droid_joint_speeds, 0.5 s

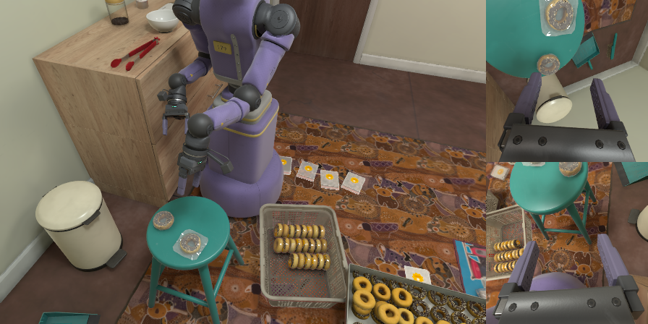R joints -18 1 1 128 -152 50 -26, 325 -104 577, 71 35 -62, 34 -93 -13, 68. L joints 52 -8 -5 68 -4 -82 92, 539 91 609, 41 -4 -91, 91 -8 41, 57. Torso joints 129. Camera 978 451 1252, -65 -29 -70, -43 90 2

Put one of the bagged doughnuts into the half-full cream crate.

[0.00, 0.01, -0.01, 0.05, 0.01, -0.05, -0.01, 0.00, -0.01, -0.04, 0.05, 0.19, -0.06, -0.08, -0.05, 0.16, -0.089]
